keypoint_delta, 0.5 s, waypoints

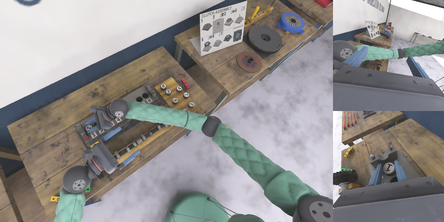R -322 857 269, -78 54 -30, -36 0 93, 34. L -99 669 159, 74 7 67, 67 -3 -74, 110. Base. Camera 983, 7 91 40, 100 -8 0

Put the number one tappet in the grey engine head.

R501506499503500487494500516 L500500500 B500500500
